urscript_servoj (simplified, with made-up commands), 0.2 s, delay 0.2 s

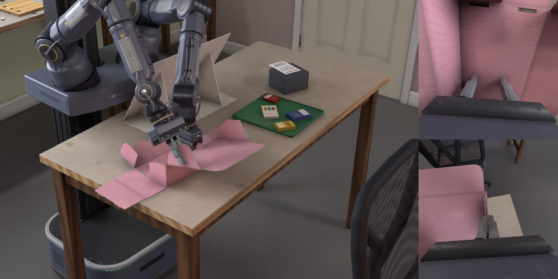R joints -19 55 -31 94 -38 -5 42, 641 -210 923, 63 -2 -78, -2 -100 0, 2. L joints -18 79 14 68 -43 50 -37, 516 -74 815, 0 -1 -100, -100 2 0, 50. Torso joints 588. Base. Camera 1763 -1329 1897, -58 64 -50, 74 67 0
right: servoj([-0.3317, 0.9591, -0.5441, 1.6451, -0.6699, -0.0869, 0.7399])
right: rq_move(250)
left: servoj([-0.3205, 1.3796, 0.2366, 1.1787, -0.7436, 0.8803, -0.6426])
left: rq_move(139)
set_torso([0.588])
set_base([0.000, 0.000, 0.0000])

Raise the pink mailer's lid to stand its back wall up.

right: servoj([-0.5641, 1.1378, -0.8896, 1.8225, -0.3877, -0.5442, 0.7388])
right: rq_move(255)
left: servoj([-0.3170, 1.3934, 0.2307, 1.1775, -0.7459, 0.8689, -0.6372])
set_torso([0.585])
set_base([0.000, 0.000, 0.0002])
